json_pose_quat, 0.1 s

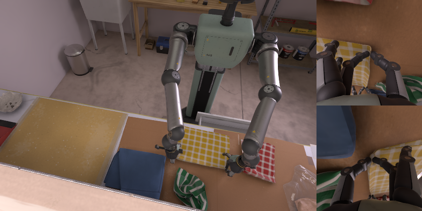R 670 -156 876, -11 15 -98, -99 -1 11, 0, tips 0 -3 143, 23 83 143, 0 14 144, -23 77 146. L 673 149 879, -11 -18 -98, 99 -2 -10, 0, tips 0 11 145, 23 -77 145, 0 -6 147, -23 -77 145. Base. Camera 1144 -155 1979, -60 -12 -79, -21 98 1
{"right": {"position": [0.670, -0.156, 0.876], "rotation": [0.014, -0.706, 0.702, 0.093], "gripper": 0.000, "thumb": [0.000, -0.003, 0.143], "index": [0.023, 0.083, 0.143], "middle": [0.000, 0.014, 0.144], "ring": [-0.023, 0.077, 0.146]}, "left": {"position": [0.673, 0.149, 0.879], "rotation": [0.028, 0.706, 0.700, -0.103], "gripper": 0.000, "thumb": [0.000, 0.011, 0.145], "index": [0.023, -0.077, 0.145], "middle": [0.000, -0.006, 0.147], "ring": [-0.023, -0.077, 0.145]}, "base": [0.000, 0.000, 0.000]}

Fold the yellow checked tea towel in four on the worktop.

{"right": {"position": [0.668, -0.156, 0.876], "thumb": [0.000, 0.004, 0.139], "index": [0.023, 0.089, 0.140], "middle": [0.000, 0.003, 0.140], "ring": [-0.023, 0.077, 0.145]}, "left": {"position": [0.672, 0.149, 0.879], "thumb": [0.000, -0.001, 0.140], "middle": [0.000, 0.012, 0.138]}}
